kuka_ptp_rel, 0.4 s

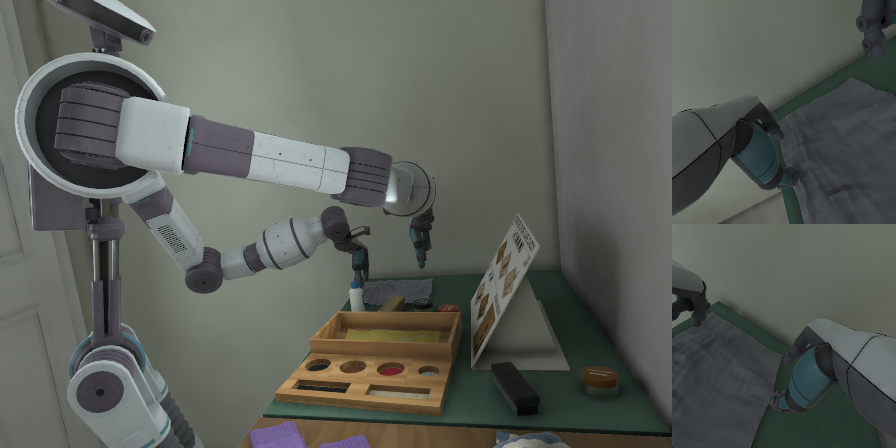R joints 81 5 -88 51 79 -43 -5, 837 187 110, -1 -1 -100, 62 78 -1, 38, tips 21 18 154, 21 97 155, 9 54 92. L joints 27 27 -22 101 -2 -93 71, 675 319 50, 4 -3 -100, -64 -77 0, 37, tips 22 -18 153, 22 -98 154, 9 -54 93. Torso joints 560. Base. Camera 72 -1059 475, 36 92 -15, 92 -38 -13

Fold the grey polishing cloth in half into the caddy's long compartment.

R: PTP_REL {A1 -3.05, A2 -3.38, A3 -0.39, A4 -7.35, A5 2.09, A6 3.31, A7 -5.57}
R: GRIP(37.8)
L: PTP_REL {A1 -0.11, A2 0.03, A3 0.04, A4 -0.08, A5 0.07, A6 0.12, A7 0.00}
L: GRIP(38.2)
